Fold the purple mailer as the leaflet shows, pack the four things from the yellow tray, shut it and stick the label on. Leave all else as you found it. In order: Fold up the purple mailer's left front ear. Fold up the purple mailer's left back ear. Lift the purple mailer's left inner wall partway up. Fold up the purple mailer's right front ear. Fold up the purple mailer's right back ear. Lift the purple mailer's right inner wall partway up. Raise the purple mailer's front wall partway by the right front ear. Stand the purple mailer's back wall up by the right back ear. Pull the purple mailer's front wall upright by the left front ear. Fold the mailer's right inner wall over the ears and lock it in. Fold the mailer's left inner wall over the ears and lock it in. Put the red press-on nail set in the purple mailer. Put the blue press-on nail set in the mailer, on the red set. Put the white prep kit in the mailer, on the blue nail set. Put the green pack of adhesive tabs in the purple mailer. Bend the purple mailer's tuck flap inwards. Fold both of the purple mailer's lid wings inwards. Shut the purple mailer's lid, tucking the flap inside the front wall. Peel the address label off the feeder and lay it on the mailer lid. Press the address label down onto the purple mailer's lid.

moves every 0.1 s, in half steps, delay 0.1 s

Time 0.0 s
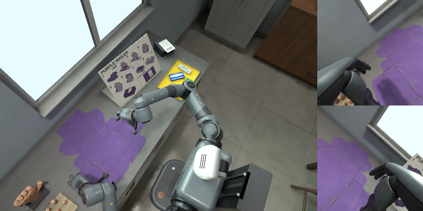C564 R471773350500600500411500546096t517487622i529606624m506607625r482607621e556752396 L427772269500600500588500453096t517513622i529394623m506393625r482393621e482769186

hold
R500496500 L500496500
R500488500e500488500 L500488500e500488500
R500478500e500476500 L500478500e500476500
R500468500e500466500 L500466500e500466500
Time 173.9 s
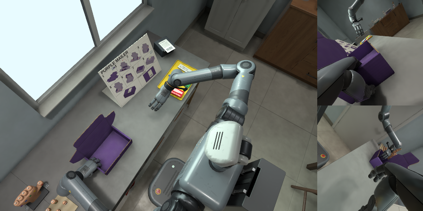C564 R521781392475597508451494413082t517497624i528595624m506596625r483596621e620697395 L430805292514597520446525420003t517460622i525440624m506440625r486439621e479749218

R585506599496500480500
R585506599496500480500
R585510599496500480500
R579518592496500480500
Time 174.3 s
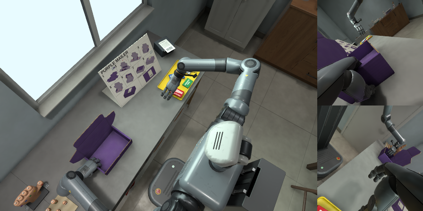C564 R540782413489599505451499413082t517497624i528595624m506596625r483596621e621695394 L430805292514597520446525420003t517460622i525440624m506440625r486439621e479749218

R551536566498500487500
R523550533498500493500e487536506
R504536512e490520505
Re497508501 Le503502503
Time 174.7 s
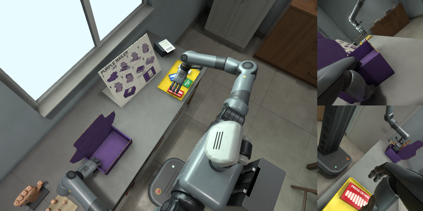C564 R551790424497600503451501413082t517497624i528595624m506596625r483596621e619701395 L430805292513597520446524420003t517460622i525441624m506440625r486439621e479750218

L500520500
hold
hold
hold
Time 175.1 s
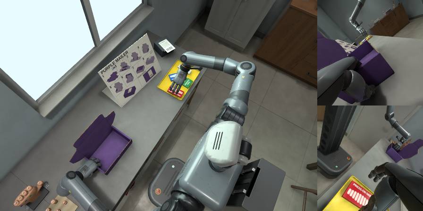C564 R551790424497600504451502413082t517497624i528595624m506596625r483596621e619702395 L430805292514597520446525420003t517460622i525440624m506440625r486439621e479749218

R495502502
R494502504
hold
R495502502
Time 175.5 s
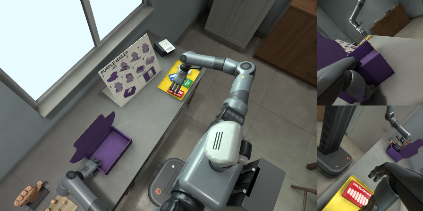C564 R550791425497600504451502413082t517497624i528595624m506596625r483596621e619702395 L430805292514597520446524420003t517460622i525440624m506440625r486439621e479749218

hold
hold
R497530497497496497500t500505500i499494500m500495500r500496500
R498558495494492494500
R499558497494494494500t500505500i499494500m500495500r500496500
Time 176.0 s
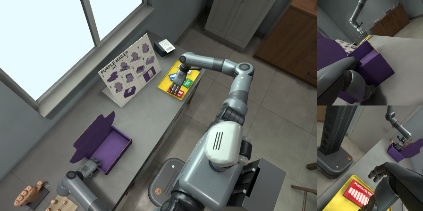C564 R551796424499600501454501411074t517501624i528591624m506593625r483593621e617708396 L430805292514597521446525420003t517460622i525440624m506440625r486439621e479749218

R497540501t500505500m500496500r500496500
R497522501i500496500m500499500r500496500
Rt500501500i500499500m500498500r500499500
R497500501t500503500i500498500r500498500
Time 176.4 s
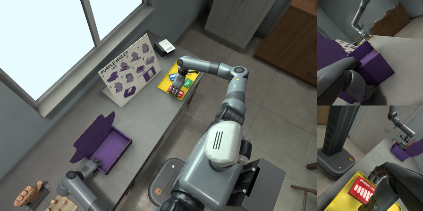C564 R551802424500600500454500411067t517505624i527587624m506590625r484589621e615713396 L430805292514597520446525420003t517460622i525440624m506440625r486439621e479749218

Rt500501500i500501500
Rm500499500
Rt500499500
R497502503
R500504506
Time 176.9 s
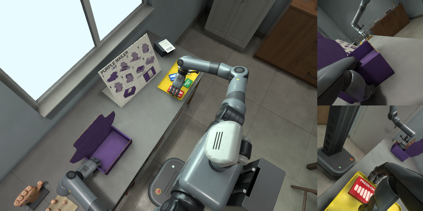C564 R551802424500600500454500411066t517506624i527588624m506588625r484588621e615712396 L430805292514597520446525420003t517460622i525440624m506440625r486439621e479749218

R499506508
R499504508
R499504508
R501504509
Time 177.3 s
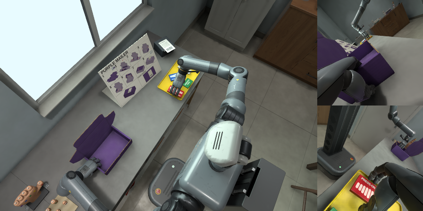C564 R551802425500600500454500411066t517506624i527588624m506588625r484588621e615713396 L430805292514597520446525420003t517460622i525440624m506440625r486439621e479749218

R501506509
R501506509
R501506509
R501504509
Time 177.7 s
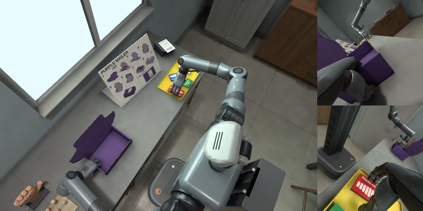C564 R552803427500600500454500411067t517506624i527588624m506589624r484588621e614714396 L430805292514597521446525420003t517460622i525440624m506440625r486439621e479749218

R501504509m500498500
hold
Ri500499501
R497504501
Rm500498501
Rm500498501
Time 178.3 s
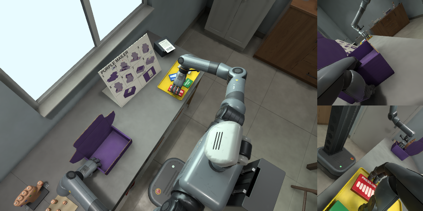C564 R552803428500600500454500411066t517505624i527588625m506589624r484588621e614714396 L430805292514597521446525420003t517460622i525440624m506440625r486439621e479749218

hold
R499506504m500498500
R502506507
R503506510i500500499
R502506511
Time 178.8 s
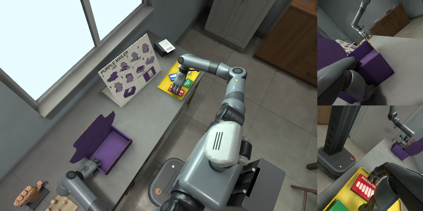C564 R553803428500600500454500411066t517505624i527588625m506588625r484588621e614714396 L430805292514597521446525420003t517460622i525440624m506440625r486439621e479749218

R501504509m500498500
R499500504
R496500499m500498500
R494500494
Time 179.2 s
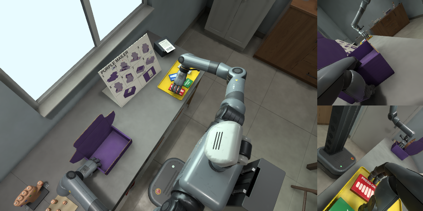C564 R553803429500600500454500411065t517505624i527588624m506587625r484588621e614714396 L430805292514597520446525420003t517460622i525440624m506440625r486439621e479749218

R492502493m500501500
hold
hold
Rm500501500
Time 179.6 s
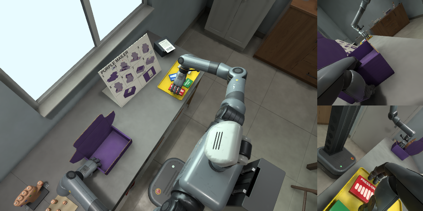C564 R553803428500600500454500411066t517505624i527588624m506588625r484588621e614714396 L430805292514597520446525420003t517460622i525440624m506440625r486439621e479749218

hold
R497502501
R497506501
R497512501
R497512501
R496512501
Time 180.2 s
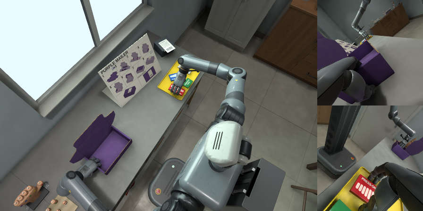C564 R553804428500600500454500411066t517505624i527588624m506588625r484588621e614715396 L430805292514597520446525420003t517460622i525440624m506440625r486439621e479749218

R496512501
hold
R497500501
hold
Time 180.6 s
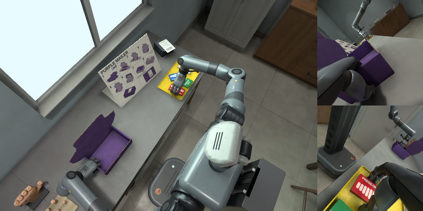C564 R553805428500600500454500411066t517505624i527588624m506588624r484588621e613716396 L430805292514597521446525420003t517460622i525440624m506440625r486439621e479749218

hold
hold
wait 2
Rt500505500i499494500m500495500r500496500
R496502501500498500500
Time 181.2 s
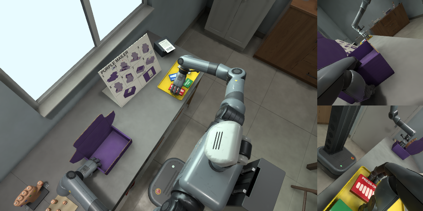C564 R553805428500600500454500411064t517506624i527587624m506587625r484588621e613716396 L430805292514597520446525420003t517460622i525440624m506440625r486439621e479749218

Ri499494500m500495500r500496500
Rt500504500i499495500m500495500r500495500
Rt500504500i499495500m500495500r500495500
Rt500504500i500495500m500495500r500495500
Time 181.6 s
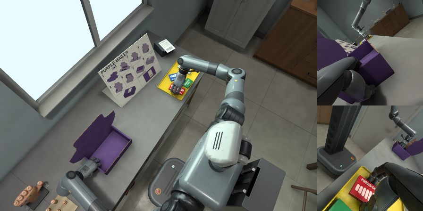C564 R553805428500600500455500411053t517511624i527580624m506581625r484581621e613716396 L430805292514597521446525420003t517460622i525440624m506440625r486439621e479749218

Rt500499500i500501500m500495500r500495500
Rt500502500i500499500m500500499r501494500
Rt500507500i500497500r500499500
Rt500513499i500494500m500499500r500499499
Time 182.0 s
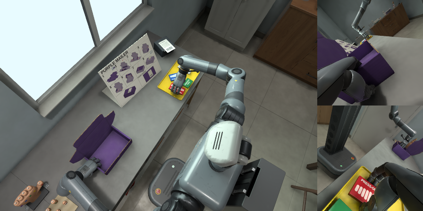C564 R553805428500600500455500411052t517510624i526579625m506580624r485579622e613716396 L430805292514597520446525420003t517460622i525440624m506440625r486439621e479749218

Rt500512499m500498500r500497499
Ri500494499m500496500r500497499
Ri499493499
hold
Rt501511499
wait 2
R498502499
hold
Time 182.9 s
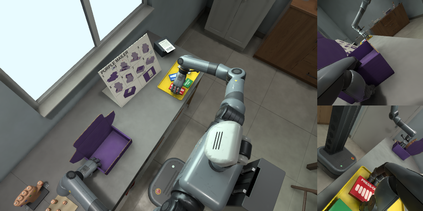C564 R553805428500600500455500411050t517512624i526578624m506579624r485578621e613716396 L430805292514597520446525420003t517460622i525440624m506440625r486439621e479749218

hold
R497502501
hold
R497496501
R497450501
R494394500
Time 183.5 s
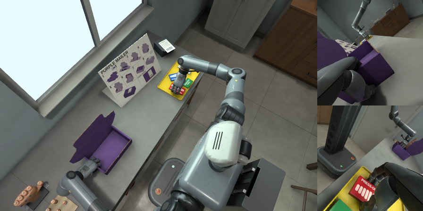C564 R553803428500600500455500411050t517512624i526578624m506579624r485578621e615713396 L430805292514597520446525420003t517460622i525440624m506440625r486439621e479749218

R481372487500506500500
R465386467498514499500
R436430440498526499500e512430496
R412474417498538499500
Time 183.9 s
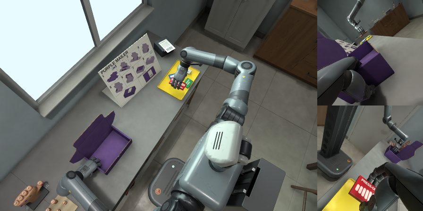C564 R548779423500600501448500414050t517512624i526578624m506579624r485578621e620695395 L430805292514597521446525420003t517460622i525440624m506440625r486439621e479749218

R401498405498542499500
R400502403500544500500
R400504403500544500500
R400504403500544500500
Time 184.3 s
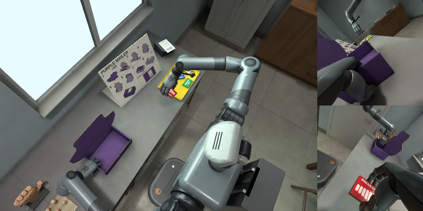C564 R528777402501600501424501435050t517512624i526578624m506579624r485578621e619693395 L430805292514597520446525420003t517460622i525440624m506440625r486439621e479749218

R400504403499544502500
R399502405501542503500
R398502402501542503500
R397502399501542504500
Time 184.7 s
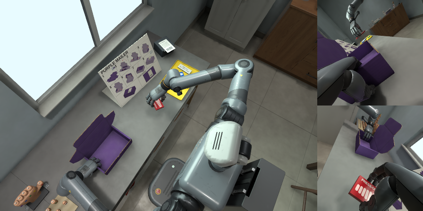C564 R508778381502600500408502462050t517512624i526578624m506579624r485578621e612707398 L430805292513597520446525420003t517460622i525440624m506440625r486439621e479749218

R396502401501544504500
R394502403501544503500
R394502401502544501500
R395502399502544501500
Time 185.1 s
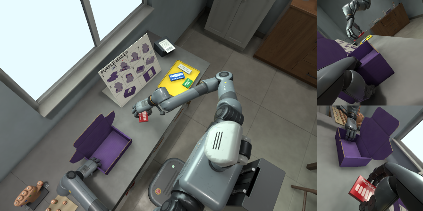C564 R487777359501600500400501493050t517512624i526578624m506579624r485578621e591735393 L430805292513597520446524420003t517460622i525440624m506440625r486439621e479749218

R397502399501544503500
R398502398501544503500
R398502398502544501500
R398502398502542501500
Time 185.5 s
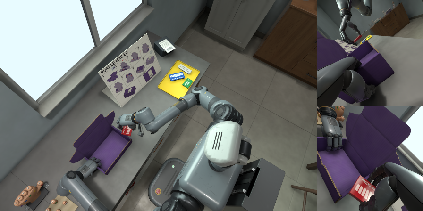C564 R466777338501600499403501526050t517512624i526578624m506579624r485578621e561748376 L430805292513597520446524420003t517460622i525440624m506440625r486439621e479749218

R401514401502540501500e379500396
R407532407502540501500e397490393
R435572438502528501500e442498417
R470612471e487514451
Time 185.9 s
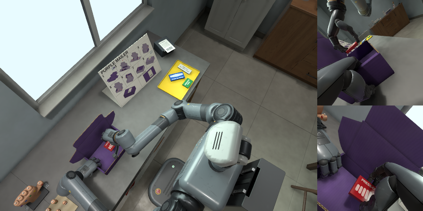C564 R446782317501600500415501553050t517512624i526578624m506579624r485578621e540748355 L430805292514597521446525420003t517460621i525440624m506440625r486439621e479749218

R491614495499502502500e510518476
R497590501e511516485
R498552499e505508491
R498522499
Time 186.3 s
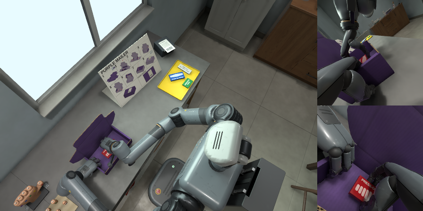C564 R445803316501600499417501555050t517512624i526578624m506579624r485578621e542751351 L430805292513597520446524420003t517460621i525440624m506440625r486439621e479749218

hold
hold
hold
hold
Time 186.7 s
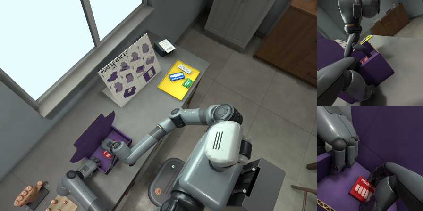C564 R445804316500600500417500555050t517512624i526578624m506579624r485578621e542751351 L430805292513597520446524420003t517460621i525440624m506440625r486439621e479749218

Rt499511499m500496499r500499501
R496504501
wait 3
R497506501
R497510501
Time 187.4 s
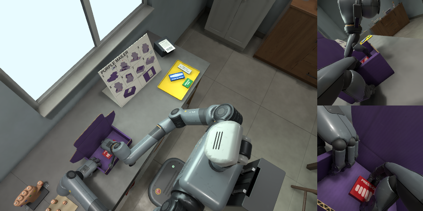C564 R445804316500600500417500555050t516511623i526578624m506578624r485579622e542751351 L430805292513597520446524420003t517460621i525440624m506440625r486439621e479749218

R497512501
R497502501t501511499m500497499r500497500
hold
hold
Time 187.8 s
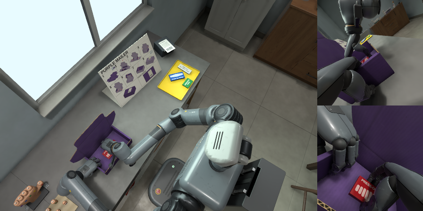C564 R445804316500600500417500555050t516511623i526577624m506578624r485579622e542751351 L430805292513597520446524419003t517460621i525440624m506440625r486439621e479749218

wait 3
Rt501509500i500496500
Rt500504500i500498500m500499500r500499500
Rt500499500i500501500m500501500r500501500
Rt500499500r500502500
Rt500499500i500502500m500502500r500503500
Rt500498500i500503500m500503500r500503500
Rt500496500i501507500m500506500r499506500
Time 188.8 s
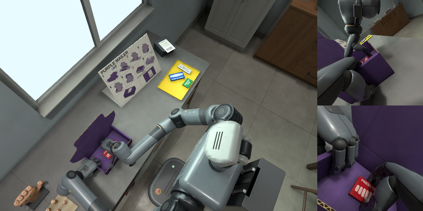C564 R445804316500600500417500555055t517508624i526579624m506580624r484581622e542751351 L430805292513597520446524419003t517460621i525440624m506440625r486439621e479749218

Rt500490500i501515500m500511501r499512499
Rt500489500i502519500m500514501r499514499
Rt500492500i502519499m500512501
Rt500497500i501506500m500510500
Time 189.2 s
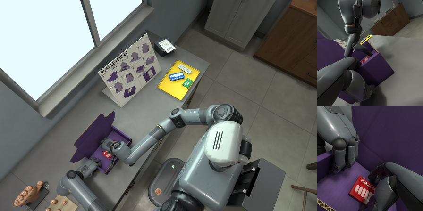C564 R445804316500600500417500555081t516498624i528598625m506593625r483595621e542751351 L430805292513597520446524419003t517460621i525440624m506440625r486439621e479749218

Ri500498500m500507500
hold
Ri500497500
R496502501
hold
R496496501
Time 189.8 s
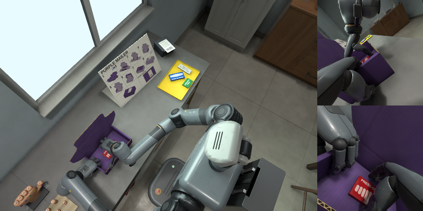C564 R445804316500600500417500555083t516497624i528596625m506599625r483596621e542751351 L430805292513597520446524419003t517460621i525440624m506440625r486439621e479749218

R498452499m500500499
R497402501m500498500
R509384516501502498500m500497500
R524394536501506498500e504486537
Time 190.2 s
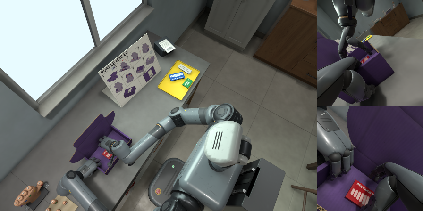C564 R445790316500600499417500555083t516497624i528596625m506598624r483596621e541749354 L430805292513597520446524420003t517460621i525440624m506440625r486439621e479749218

R545434566501510498500e533498553
R566476592501512498500e564514562
R577500604501514498500e582518562
R578504607500514500500e590514558
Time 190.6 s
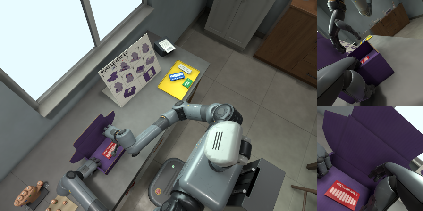C564 R457778331500600500421500561082t516497624i528596625m506596625r483596621e553751367 L430805292514597521446525420003t517460621i525440624m506440625r486439621e479749218

R578506605501514498500e594508553
R578506605501514498500e595500549
R577506604501516498500e597494544
R577506604501516498500e597488537
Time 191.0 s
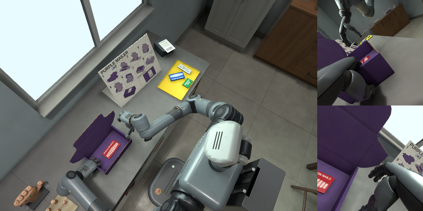C564 R474778354500600499428500570082t516497624i528596625m506596625r483596621e574751377 L430805292514597521446525420003t517460621i525440624m506440625r486439621e479749218

R577506604501514498500e599482532
R577504604503514499500e599476527
R577504604503514499500e596470522
R575504602501514498500e594464517
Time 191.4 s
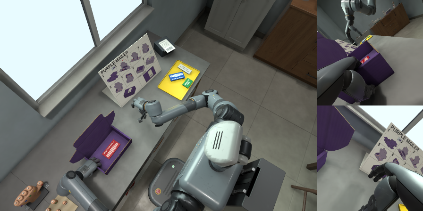C564 R491779377500600500436500577082t516497624i528596625m506596625r483596621e596746384 L430805292513597521446525420003t517460621i525440624m506440625r486439621e479749218

R575504602501514498500e591458512
R577504604501516498500
R577504604500516500500
R575504602500514500500
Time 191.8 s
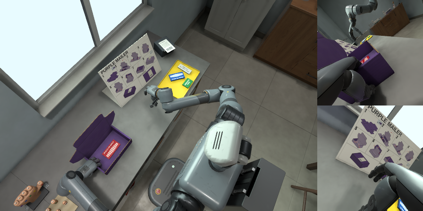C564 R509779399500600500445500584082t516497624i528596625m506596625r483596621e615737385 L430805292513597521446525420003t517460621i525440624m506440625r486439621e479749218

R575504602501514498500e565452495 L503522499
R575504604503514499500e557454494
R577504604503514499500e548462489
R577504602500516500500e540468488
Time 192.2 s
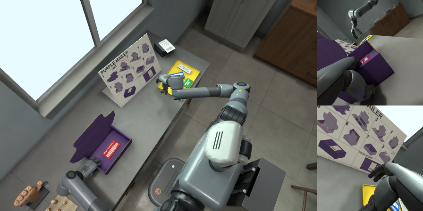C564 R526780422500600500454500589082t516497624i528596625m506596625r483596621e628727383 L430805292513597521446525420003t517460621i525440624m506440625r486439621e479749218

R575504604500516500500
R575504604501514498500
R575508602501514498500
R573514597503514499500e509488499
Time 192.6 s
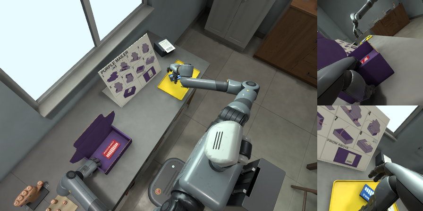C564 R543781444500600500464501593082t516497624i528596625m506596625r483596621e633723381 L430805292513597521446525420003t517460621i525440624m506440625r486439621e479749218

R549530567503510499500
R522546535
R502536511500502500500
R497514501
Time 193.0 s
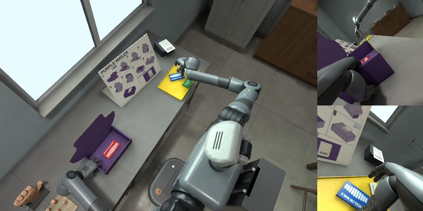C564 R553788457501600500470500595082t516497624i528596625m506596625r483596621e632724381 L430805292513597520446524420003t517460621i525440624m506440625r486439621e479749218

R496502499
hold
hold
hold
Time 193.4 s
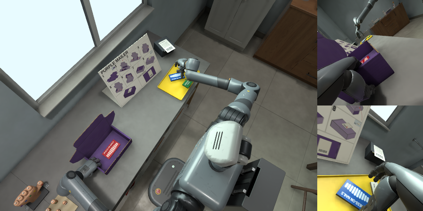C564 R553788456500600500470500595082t516497624i528596625m506596625r483596621e633725381 L430805292513597521446524420003t517460621i525440624m506440625r486439621e479749218

hold
R496500501
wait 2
R489522501t500502500i500497500m500498500r500497500
R480542502t500504500i499494500m500495500r501494500
R478554501t500504500
